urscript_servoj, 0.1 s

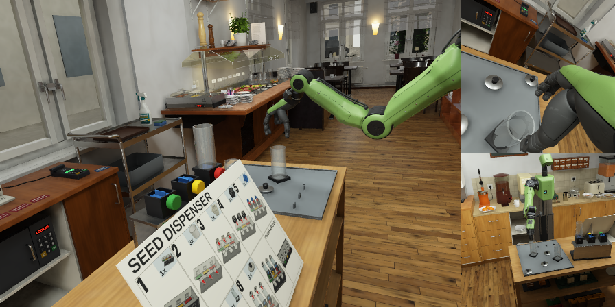R joints 40 14 85 -90 17, 656 -289 198, 0 0 -100, 92 -39 0, 75, tips 15 2 125, 24 92 126, 6 92 125, -10 40 66. Torso joints 822. Base. Camera 328 892 519, 39 -87 -30, -92 -39 -8
servoj([0.7048, 0.2377, 1.4817, -1.5762, 0.3049])
rq_move(55)
set_thumb([0.015, 0.002, 0.125])
set_index([0.024, 0.092, 0.126])
set_middle([0.006, 0.092, 0.125])
set_ring([-0.010, 0.040, 0.066])
set_torso([0.822])
set_base([0.000, 0.000, 0.0000])

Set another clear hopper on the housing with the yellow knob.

servoj([0.6489, 0.2322, 1.4425, -1.4803, 0.3113])
set_thumb([0.015, 0.003, 0.125])
set_middle([0.006, 0.092, 0.126])
set_base([0.000, 0.000, 0.0001])
